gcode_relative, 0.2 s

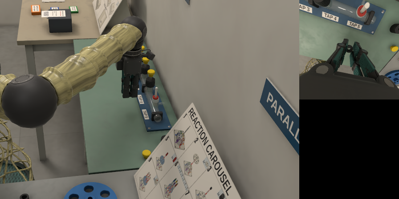R 675 -140 115, -1 1 -100, 14 -99 -1, 17. Camera 616 -1268 881, 9 81 -58, 100 -7 7

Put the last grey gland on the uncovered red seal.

G91 G1 X36.1 Y3.6 Z22.5 A0.0 B0.0 C0.0 S11.2
